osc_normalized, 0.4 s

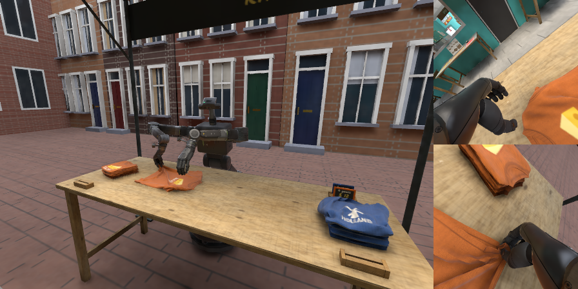R 423 -275 35, 0 34 -94, 0 -94 -34, 0, tips 15 45 122, 21 58 126, 4 57 124, -12 55 121, -28 58 109. L 647 99 133, 0 0 -100, -100 0 0, 56, tips 15 -12 125, 21 -82 125, 4 -82 126, -13 -83 121, -28 -85 110. Base. Camera 1568 746 545, -88 -41 -22, -42 91 0

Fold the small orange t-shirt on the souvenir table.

[-0.027, -0.085, -0.021, 0.000, 0.000, 0.000, 0.55, -0.001, -0.095, 0.016, 0.004, 0.067, 0.006, 0.000, 0.049, 0.005, 0.000, 0.050, -0.001, 0.006, 0.051, 0.000, 0.000, 0.000, 0.000, 0.000, 0.000, 0.000, -0.17, 0.000, 0.000, 0.000, 0.000, 0.000, 0.000, 0.000, 0.000, 0.000, 0.000, 0.000, 0.000, 0.000, 0.000, 0.000, 0.000, 0.000, 0.000]
